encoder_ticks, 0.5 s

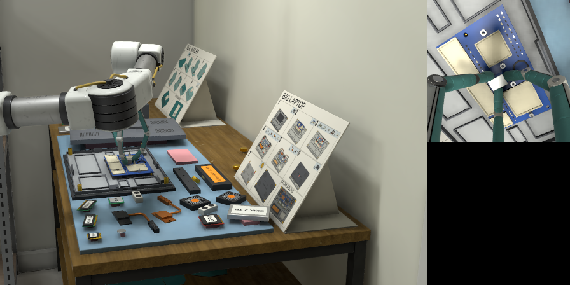R joints 110 27 -82 95 -85 100 -50, 548 -12 48, -1 -1 -100, 48 -87 0, 18, tips 0 -15 199, 13 7 199, -14 8 199. Torso joints 162. Base. Camera 255 -1649 553, 31 91 -27, 95 -32 1
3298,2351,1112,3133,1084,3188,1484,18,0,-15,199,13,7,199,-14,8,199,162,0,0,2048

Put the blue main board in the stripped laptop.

3291,2352,1109,3135,1078,3182,1484,24,0,-19,199,17,9,198,-17,10,199,162,0,0,2048
